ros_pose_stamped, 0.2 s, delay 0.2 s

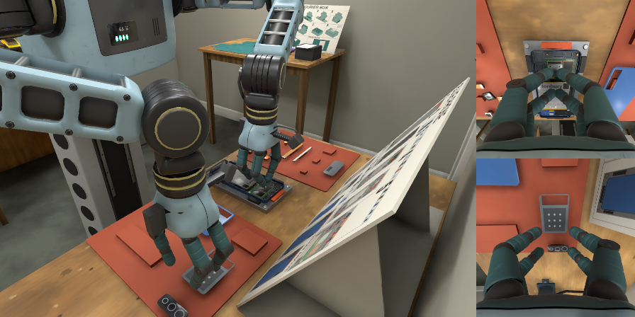R 427 -274 64, 0 0 -100, 97 -23 0, 39, tips 19 -28 131, 19 27 131, -19 27 131, -19 -28 131. L 410 -9 43, -3 0 -100, -20 -98 0, 4, tips 19 9 131, 19 -11 132, -19 -6 130, -19 6 130. Base. Camera 625 -497 405, -41 76 -51, 88 47 -2
right_pose: {position: {x: 0.4272, y: -0.2745, z: 0.0636}, orientation: {x: -0.784, y: -0.621, z: 0.001, w: 0.000}}
right_gripper: {position: 0.0388}
right_thumb: {thumb_x: 0.0186, thumb_y: -0.0276, thumb_z: 0.1308}
right_index: {index_x: 0.0186, index_y: 0.0274, index_z: 0.1308}
right_middle: {middle_x: -0.0186, middle_y: 0.0275, middle_z: 0.1307}
right_ring: {ring_x: -0.0186, ring_y: -0.0276, ring_z: 0.1307}
left_pose: {position: {x: 0.4101, y: -0.0094, z: 0.0429}, orientation: {x: -0.995, y: 0.101, z: 0.016, w: 0.001}}
left_gripper: {position: 0.0042}
left_thumb: {thumb_x: 0.0185, thumb_y: 0.0091, thumb_z: 0.1313}
left_index: {index_x: 0.0186, index_y: -0.0113, index_z: 0.1321}
left_middle: {middle_x: -0.0186, middle_y: -0.0063, middle_z: 0.1303}
left_ring: {ring_x: -0.0186, ring_y: 0.0063, ring_z: 0.1302}
base: {forward: 0.0000, left: 0.0000, turn_left: 0.000}

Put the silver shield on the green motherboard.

right_pose: {position: {x: 0.4273, y: -0.2743, z: 0.0636}, orientation: {x: -0.784, y: -0.621, z: 0.001, w: 0.000}}
right_gripper: {position: 0.0385}
right_thumb: {thumb_x: 0.0186, thumb_y: -0.0277, thumb_z: 0.1308}
right_index: {index_x: 0.0186, index_y: 0.0275, index_z: 0.1308}
right_middle: {middle_x: -0.0186, middle_y: 0.0276, middle_z: 0.1306}
right_ring: {ring_x: -0.0186, ring_y: -0.0277, ring_z: 0.1306}
left_pose: {position: {x: 0.4112, y: -0.0086, z: 0.0364}, orientation: {x: -0.995, y: 0.101, z: 0.016, w: 0.001}}
left_gripper: {position: 0.0000}
left_thumb: {thumb_x: 0.0185, thumb_y: 0.0039, thumb_z: 0.1291}
left_index: {index_x: 0.0186, index_y: -0.0023, index_z: 0.1285}
left_middle: {middle_x: -0.0186, middle_y: -0.0014, middle_z: 0.1285}
left_ring: {ring_x: -0.0186, ring_y: 0.0022, ring_z: 0.1284}
base: {forward: -0.0002, left: -0.0001, turn_left: 0.000}
